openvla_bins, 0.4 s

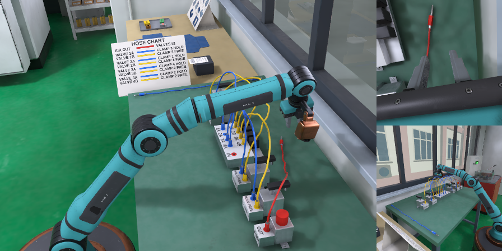R 406 -11 1474, 11 62 78, 96 -26 7, 36. Base. Camera 1001, -7 -83 -55

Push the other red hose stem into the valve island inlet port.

120 143 194 156 161 168 84 128 128 128
